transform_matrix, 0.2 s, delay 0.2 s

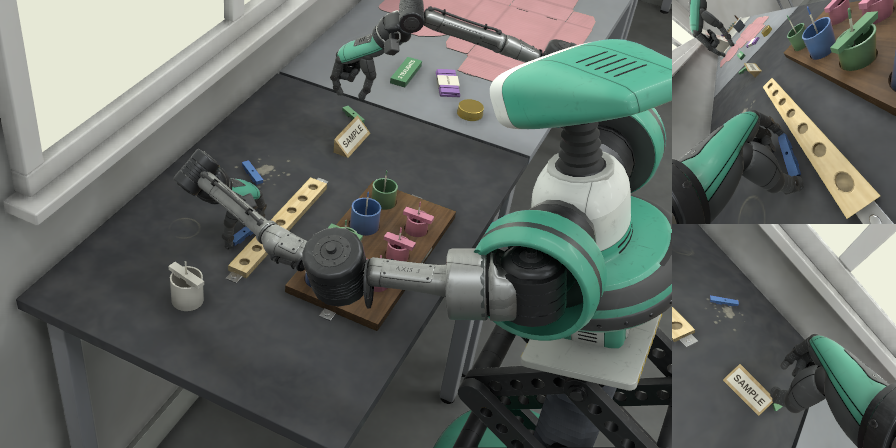R 626 -306 121, 0 1 -100, 97 25 0, 19, tips 15 23 124, 15 70 125, 6 44 74, -10 40 66, -21 39 59. L 646 92 15, 0 -2 -100, 15 99 -2, 48, tips 15 -3 125, 15 -89 126, 7 -44 74, -10 -40 66, -21 -39 60. Base. Camera -67 1250 1191, 31 -70 -65, -89 -46 7
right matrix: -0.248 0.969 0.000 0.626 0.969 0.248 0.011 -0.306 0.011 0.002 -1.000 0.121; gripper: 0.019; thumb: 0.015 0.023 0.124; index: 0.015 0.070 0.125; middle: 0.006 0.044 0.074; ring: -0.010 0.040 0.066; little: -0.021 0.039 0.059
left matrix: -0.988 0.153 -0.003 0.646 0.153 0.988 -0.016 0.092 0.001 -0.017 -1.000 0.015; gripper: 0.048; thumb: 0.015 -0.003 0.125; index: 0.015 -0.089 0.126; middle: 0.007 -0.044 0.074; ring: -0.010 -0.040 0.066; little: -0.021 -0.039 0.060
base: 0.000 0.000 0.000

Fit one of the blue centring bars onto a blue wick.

right matrix: -0.693 0.721 0.009 0.642 0.720 0.693 0.027 -0.358 0.014 0.025 -1.000 0.086; index: 0.015 0.071 0.125
left matrix: -0.988 0.153 -0.004 0.646 0.153 0.988 -0.017 0.092 0.001 -0.017 -1.000 0.015; gripper: 0.032; thumb: 0.015 -0.008 0.125; index: 0.015 -0.083 0.126; middle: 0.007 -0.044 0.072; ring: -0.010 -0.040 0.063; little: -0.021 -0.039 0.058
